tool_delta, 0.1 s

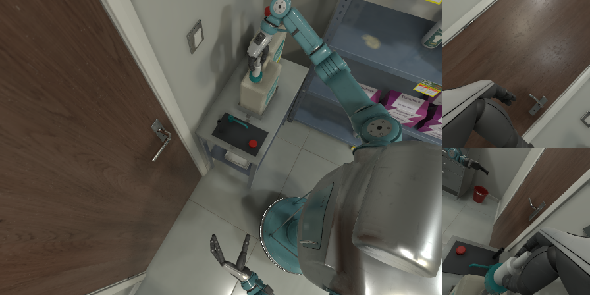R 97 767 633, 6 100 -5, -82 2 -57, 14, tips 15 27 124, 15 67 125, 6 45 63. L -19 870 -11, -1 -7 100, 99 12 2, 96, tips 15 12 123, 21 -106 124, 4 -106 125. Base. Camera 1131, -6 93 35, 100 6 0

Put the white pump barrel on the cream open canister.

R491481487502499476486t502522493i504478493m500500500 L500500500
